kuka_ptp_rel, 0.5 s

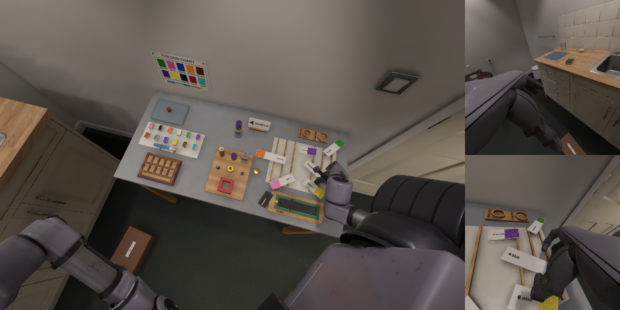R joints -55 23 110 -26 -62 134, 100 -473 53, 21 1 -98, -13 -99 -4, 29, tips 15 16 109, 24 76 110, 5 43 74, -11 40 66, -27 38 59. L joints 20 -1 105 -47 -100 85, 509 393 335, 40 14 -91, 12 -99 -10, 96, tips 15 12 123, 26 -105 124, 5 -106 125, -16 -106 122, -40 -102 103. Torso joints 730. Base. Camera 200 -40 887, 26 -26 -93, -71 -71 0

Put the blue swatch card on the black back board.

R: PTP_REL {A1 0.44, A2 1.89, A3 -0.71, A4 2.08, A5 -0.84, A6 1.46}
R: GRIP(28.4)
L: PTP_REL {A1 0.01, A2 -0.10, A3 -0.03, A4 -0.07, A5 0.03, A6 0.02}
